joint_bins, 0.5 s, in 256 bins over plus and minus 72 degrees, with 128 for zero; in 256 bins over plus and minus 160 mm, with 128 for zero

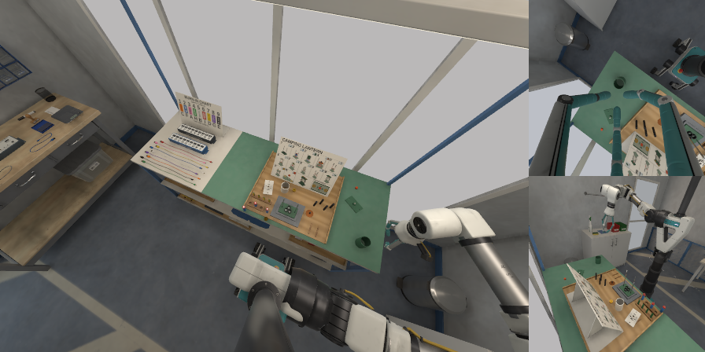R joints 3 112 5 120 -79 87 115, 365 -416 352, 9 -19 -98, -8 98 -19, 28, tips 0 -20 200, 18 11 200, -18 11 200. Torso joints 489. Base. Camera 34 16 1136, 43 20 -88, 42 -91 -1

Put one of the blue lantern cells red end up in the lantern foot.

159 110 97 129 125 133 124 41 128 128 128 128 128 128 128 128 128 128 128 128 128
